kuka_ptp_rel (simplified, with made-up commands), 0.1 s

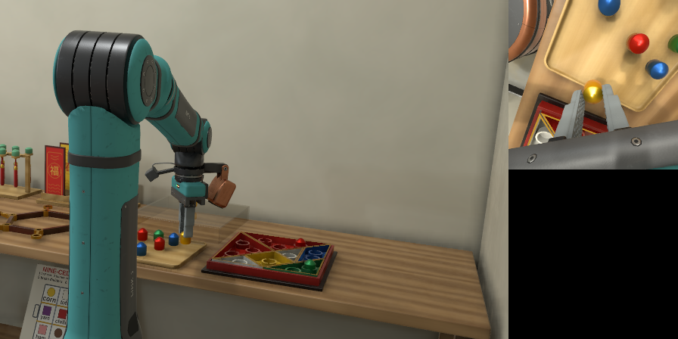R joints -26 -7 117 0 70 58, 512 221 70, 0 0 -100, 53 85 0, 24. Camera -536 -620 468, 83 53 -18, 54 -84 7

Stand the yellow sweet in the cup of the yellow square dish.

PTP_REL {A1 2.52, A2 -0.01, A3 0.03, A4 0.01, A5 -0.01, A6 -2.53}
GRIP(21.6)
